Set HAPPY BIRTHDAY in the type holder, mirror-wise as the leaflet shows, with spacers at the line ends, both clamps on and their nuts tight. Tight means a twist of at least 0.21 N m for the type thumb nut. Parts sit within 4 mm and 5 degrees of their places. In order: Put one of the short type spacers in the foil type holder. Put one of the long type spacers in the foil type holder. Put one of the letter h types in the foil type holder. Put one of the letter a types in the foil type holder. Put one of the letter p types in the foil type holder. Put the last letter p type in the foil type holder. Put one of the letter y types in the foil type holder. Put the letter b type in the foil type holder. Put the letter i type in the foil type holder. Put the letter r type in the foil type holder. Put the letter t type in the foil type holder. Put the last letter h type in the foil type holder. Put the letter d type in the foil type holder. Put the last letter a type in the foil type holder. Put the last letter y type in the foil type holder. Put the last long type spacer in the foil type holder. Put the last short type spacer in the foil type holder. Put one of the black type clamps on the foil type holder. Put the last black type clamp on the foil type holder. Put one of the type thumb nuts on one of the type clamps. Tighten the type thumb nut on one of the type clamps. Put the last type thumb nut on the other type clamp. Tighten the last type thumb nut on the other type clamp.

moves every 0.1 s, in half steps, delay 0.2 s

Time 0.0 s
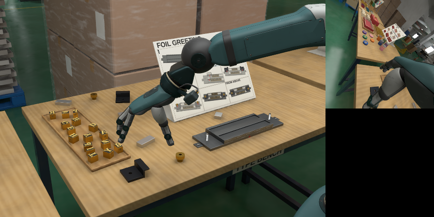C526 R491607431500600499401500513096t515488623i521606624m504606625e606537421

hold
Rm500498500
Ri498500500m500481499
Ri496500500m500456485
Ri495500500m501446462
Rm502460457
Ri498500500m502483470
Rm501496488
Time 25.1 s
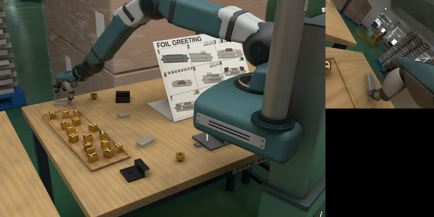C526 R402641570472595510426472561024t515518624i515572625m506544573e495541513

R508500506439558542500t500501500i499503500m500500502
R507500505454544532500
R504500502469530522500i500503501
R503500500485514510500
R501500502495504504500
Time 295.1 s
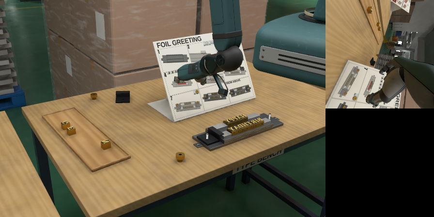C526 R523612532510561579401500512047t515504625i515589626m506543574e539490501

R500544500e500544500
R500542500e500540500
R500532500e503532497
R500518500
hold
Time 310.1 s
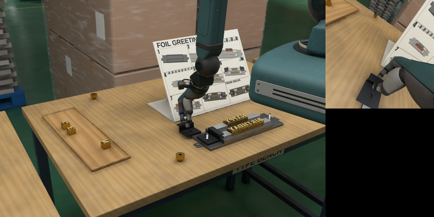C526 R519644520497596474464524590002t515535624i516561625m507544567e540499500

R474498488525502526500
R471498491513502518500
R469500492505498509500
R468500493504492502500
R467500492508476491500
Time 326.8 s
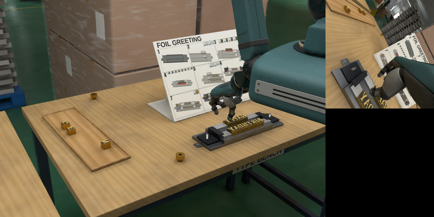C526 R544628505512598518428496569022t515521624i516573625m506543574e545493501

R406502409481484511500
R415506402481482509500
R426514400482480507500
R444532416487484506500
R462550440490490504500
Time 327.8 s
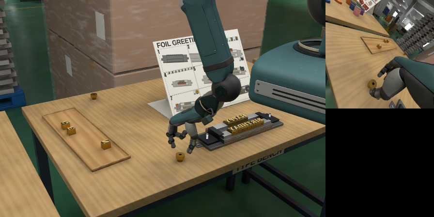C526 R515639472499600497415500553023t515520624i516573625m506543574e517503476

hold
hold
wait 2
R500504506500502500500
R498508510
R498514507500502500500
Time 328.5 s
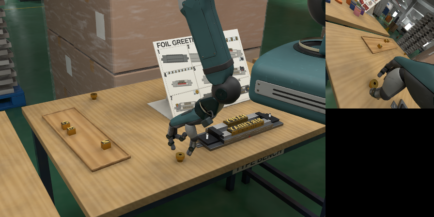C526 R514639472498600497416500554023t515520624i516573625m506543574e517503476

R500518503
R500522500
R500520500t500505500i499495500
R500512500
Ri500495500
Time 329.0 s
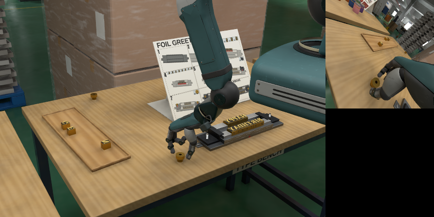C526 R514644473498600497416500554022t515521624i515572625m506543574e516508477

Rt500504500i500494500
hold
Rt500504500i500494500
Rt500504500i500499500
Rt500502500i500496499
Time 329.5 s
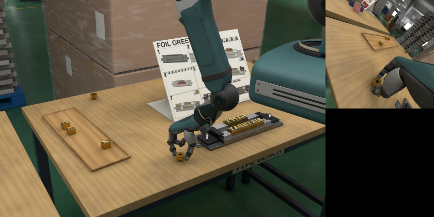C526 R514644473498600497416500554012t515527624i515565626m506543574e516508477

Rt500506499i501492498m500500497
Rt500507498i501491497
Rt500509498i501490498m500500497
Rm500500497
Rt501509498m500500497
Rm500500497
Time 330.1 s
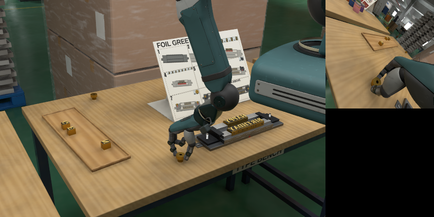C526 R514644473498600497416500554011t515527624i515564626m506543571e516508477

hold
Rm500500497
hold
R500496500m500500497
R500486500
R501474502m500501498
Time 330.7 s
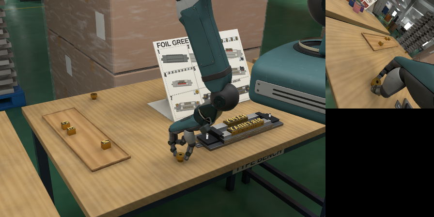C526 R514644473498600497416500554011t515527624i515563626m506543566e516508477

R507454508500504500500
R513436518500508500500
R537434542500520500500
R559446568500530500500
R573470588500538500500
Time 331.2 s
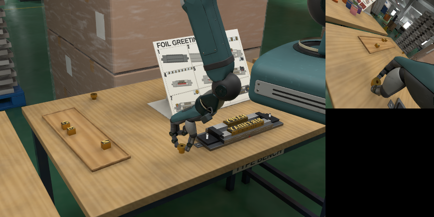C526 R516633476498600497418500558012t515527624i515564626m506544564e522495480

R577492592500542500500
R572510583500538500500
R559520568502530499500
R537526542502516499500
R518524521502508499500
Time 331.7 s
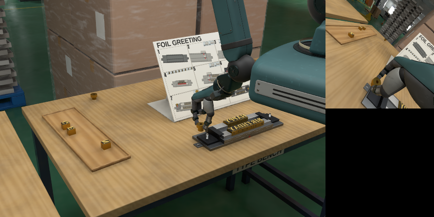C526 R533629496497600497441500581012t515527624i515564626m506544564e540493497

R508516506
hold
hold
hold
hold
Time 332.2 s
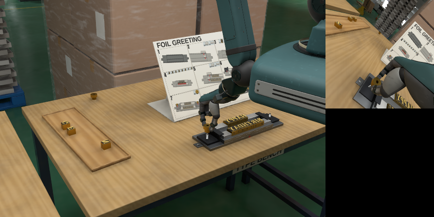C526 R537634500497600498446500584012t515527624i515564626m506544564e542497500

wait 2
R500502500
R500506503
R500508503
R501508502
R500506500
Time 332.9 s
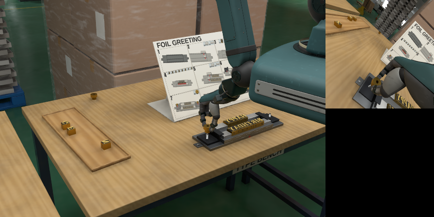C526 R537635500497600498446500584012t515527624i515564626m506544564e542498501

R500506500
R500506500
R500506500
R500506500
R500510500
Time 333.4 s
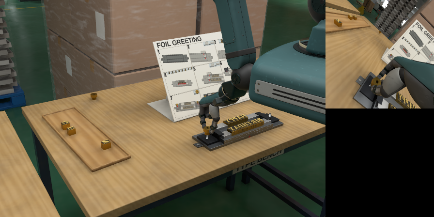C526 R537636500497600498446500584012t515527624i515564626m506544564e541500501

R500512500
R500510500
R500506500
hold
R500502500
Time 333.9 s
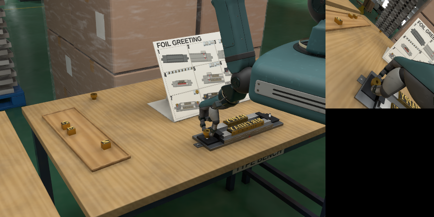C526 R537639500497600498446500584012t515527625i515563626m506544564e541502502

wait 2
R501502502497510505500
R503502503492520512500
R504502502492526515500
R504502502492524515500t501507498i501494498m500501499
R503502500495516510500t500502500i500498500m500500499
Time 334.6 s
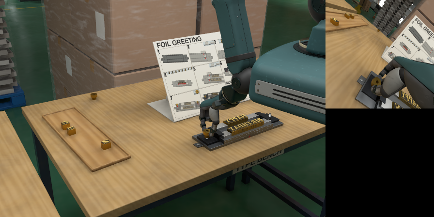C526 R537639500492600496454500589012t515527625i515563626m506544564e542503503

Rt501499500i500501500m500499500
Rt501497500i500503500m500499501
Rt501495500i500505500
Rt500493500i500510499m500500502
Rt500497500i500507500m500500507
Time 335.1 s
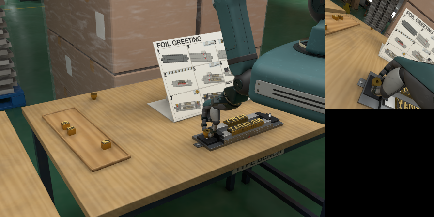C526 R537639500486599494462500593015t515525624i515566626m506544563e542505503

Ri500503500m500499507
Rm500500506
Rt500501500m500500504
hold
Rm500500502
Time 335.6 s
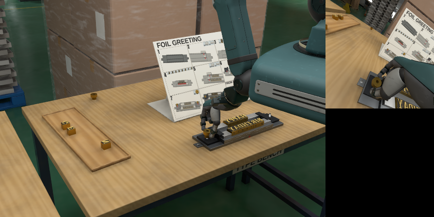C526 R537639500486599494462500593022t515521624i515573626m506543571e542505503

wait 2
R500500500503490495500
R499502498506480489500
R497502497508476485500
R498502501508476485500
R504500517507484486500
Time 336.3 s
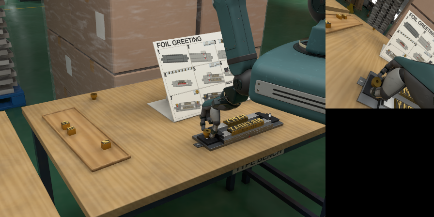C526 R537639500491600496454500589022t515521624i515573626m506543574e541504503

R511500531505494490500
R500500518502500499500
R485500495498502504500
R472500482495500507500
R465500488495500507500t503502500
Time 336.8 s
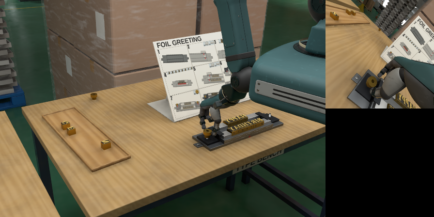C526 R538640504499600499446500584022t514521625i515573626m506543574e542503503

R466500500497500505500
R474500504498500504500t505506500
R508498469498500504500t503507499
R539498435t501507499
R536500453500500500500t499502499
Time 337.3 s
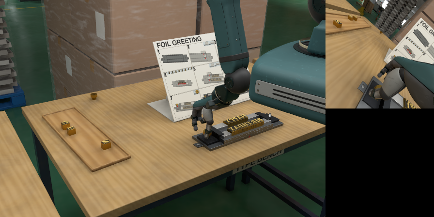C526 R531640501494600497446500584024t517519625i515573626m506543574e538503500

R514500498502500499500t498499500
R511502525503500495500
R522502529503500492500i499498499
R531500524503500492500i499497499
R530500519505502493500
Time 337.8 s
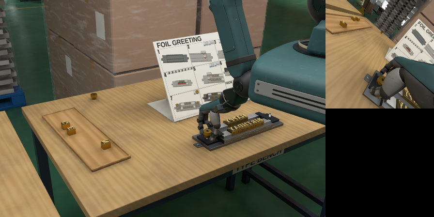C526 R537639497496600498446500584022t516522624i516575626m506543574e540505502

R509500529i500495499
R483500538t500499500
R473500524498500501500i500500501
R473498497495500504500i500501500
R471498485495500507500i500501500
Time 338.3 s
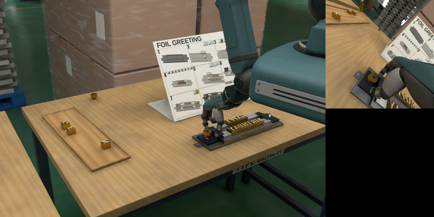C526 R539640504499600500446500584021t515522624i515571625m506543574e543503504

R465500488495500507500
R465500499497500505500t503504500
R474500504498500504500t504506500
R508500469t503507500
R539500435500500503500t501508499
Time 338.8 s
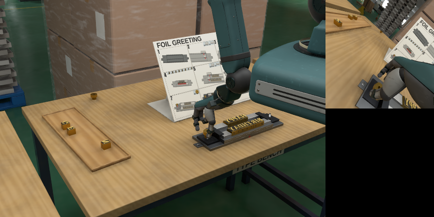C526 R531639502495600496446501584026t515516625i515572625m506543574e538502500

R536500453t499503499
R516500497502500499500t498499500
R512502524503500495500i500498500
R521500530503500492500
R529500525503500492500i499497500
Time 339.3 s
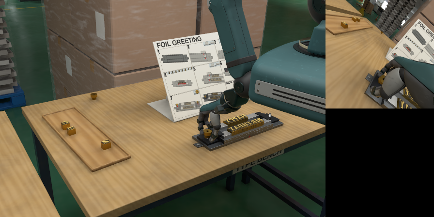C526 R536639495495600497446500584021t516523624i516574625m506543574e538505501

R528500520505502493500i499495500
R509500529
R485500537
R474500522498500501500i500500499
R473500497495500504500i500501500
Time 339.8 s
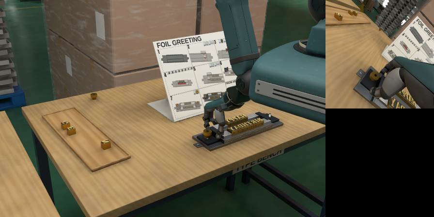C526 R541640502499600500446500584021t515522624i515571626m506543574e544503504

R471498485495500507500i500501500
R465498488495500507500t503501500
R465500499497500505500t505503500
R474500504498500504500t505505500
R508500469t503507499
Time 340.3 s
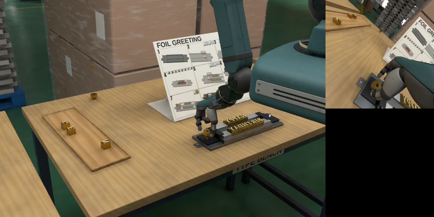C526 R533639501496600496446501584026t513517625i515572626m506543574e539502500

R539500435500500503500t501507499
R536500453t499502500
R514500498502500499500t498499500
R511502525503500495500
R522500529503500492500
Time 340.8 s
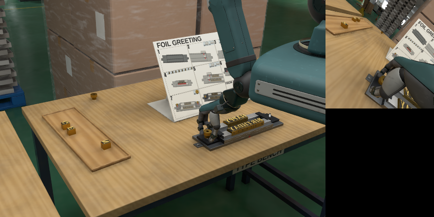C526 R536639494494600496446500584021t517523624i515574626m506543574e537505501

R531500524503500492500
R530500519505500493500i499496499
R509500529i500495499
R485500537
R474500522498500501500i500500501
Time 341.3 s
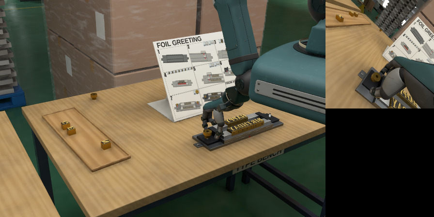C526 R541640500499600500446500584021t515522624i515573625m506543574e543504504

R473500497495500504500i500501500
R471498485495500507500
R465500488497500508500
R466500500497500505500t504503500
R474500504498500504500t504505500
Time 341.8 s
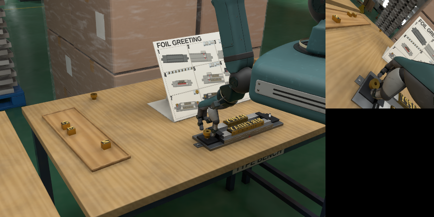C526 R535639502497600498446500584025t512518624i515572625m506543574e540503501

R506500471498500504500t503507500
R539500435t501507499
R536500453t500503499
R515500495502500499500t499499500
R500500513
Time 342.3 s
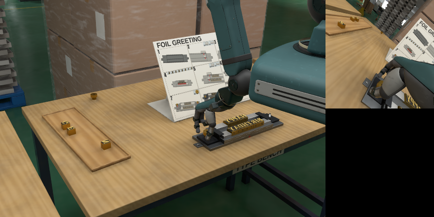C526 R536639494494600496446500584020t517523624i515573625m506543574e537506500

Ri499498500
Rt499499500
R501500502
R504500505i499498500
R513500512502500496500
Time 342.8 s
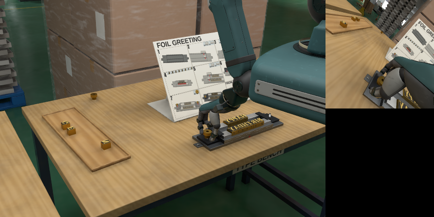C526 R536639495495600497446500584022t516521624i515573625m506543574e538505501

R523500520503500495500
R530500522505502493500
R531500521505502493500i500495499
R509500529i500494499
R485500537i501497500
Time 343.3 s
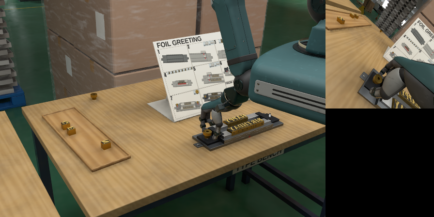C526 R540639499498600499446500584023t515521624i514575626m506543574e543505504

R474500522498500501500i500501500
R475500498495500504500
R471500485495500507500
R465500488495500507500
R465500499497500505500t504504500
